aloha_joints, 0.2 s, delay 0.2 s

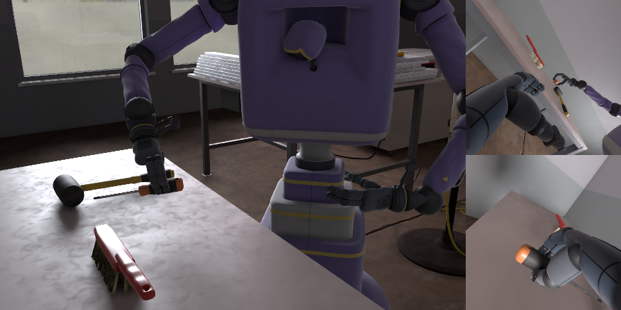R joints 34 59 -53 94 66 -24 7, 512 -307 771, 9 25 -96, 92 34 18, 27, tips 17 18 105, 26 61 107, 7 61 107. L joints 25 34 -71 66 -4 56 130, 339 93 739, -41 -90 14, -90 42 9, 83, tips 17 11 104, 26 -92 107, 7 -92 107. Torso joints 325. Camera 1377 99 1142, -92 -25 -31, -26 97 -2
[0.435, 0.601, -1.232, 1.160, -0.070, 0.984, 2.270, 1.00, 0.017, 0.011, 0.104, 0.026, -0.092, 0.107, 0.007, -0.092, 0.107, 0.587, 1.031, -0.926, 1.639, 1.151, -0.417, 0.130, 0.32, 0.017, 0.018, 0.105, 0.026, 0.061, 0.107, 0.007, 0.061, 0.107, 0.325]

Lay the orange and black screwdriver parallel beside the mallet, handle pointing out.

[0.435, 0.603, -1.232, 1.165, -0.070, 0.981, 2.271, 1.00, 0.017, 0.011, 0.104, 0.026, -0.092, 0.107, 0.007, -0.092, 0.107, 0.535, 1.073, -0.865, 1.536, 1.832, -0.535, -0.719, 0.14, 0.020, 0.048, 0.095, 0.026, 0.040, 0.099, 0.007, 0.049, 0.103, 0.324]
